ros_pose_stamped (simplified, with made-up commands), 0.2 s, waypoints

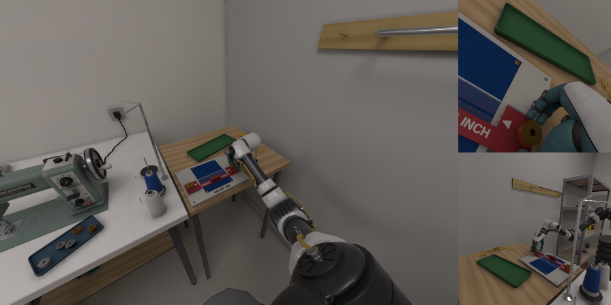R 552 -472 32, 0 0 -100, 99 -15 0, 40, tips 15 19 125, 24 74 126, 6 74 125, -10 40 66, -21 39 59. Base. Head -38 35. Camera 62 -59 566, 65 -50 -58, -61 -79 0
pose: {position: {x: 0.5518, y: -0.4719, z: 0.0317}, orientation: {x: 0.760, y: 0.650, z: -0.001, w: 0.001}}
gripper: {position: 0.0401}
thumb: {thumb_x: 0.0153, thumb_y: 0.0190, thumb_z: 0.1246}
index: {index_x: 0.0238, index_y: 0.0740, index_z: 0.1256}
middle: {middle_x: 0.0058, middle_y: 0.0742, middle_z: 0.1252}
ring: {ring_x: -0.0098, ring_y: 0.0403, ring_z: 0.0658}
little: {little_x: -0.0215, little_y: 0.0391, little_z: 0.0592}
base: {forward: 0.0000, left: 0.0000, turn_left: 0.000}
head: {pan: -0.657, tilt: 0.609}

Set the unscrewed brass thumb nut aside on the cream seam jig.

pose: {position: {x: 0.5517, y: -0.4720, z: 0.0316}, orientation: {x: 0.760, y: 0.650, z: -0.001, w: 0.001}}
gripper: {position: 0.0288}
thumb: {thumb_x: 0.0153, thumb_y: 0.0250, thumb_z: 0.1247}
index: {index_x: 0.0238, index_y: 0.0680, index_z: 0.1256}
middle: {middle_x: 0.0058, middle_y: 0.0692, middle_z: 0.1252}
ring: {ring_x: -0.0098, ring_y: 0.0410, ring_z: 0.0654}
little: {little_x: -0.0210, little_y: 0.0391, little_z: 0.0591}
base: {forward: 0.0001, left: 0.0000, turn_left: 0.000}
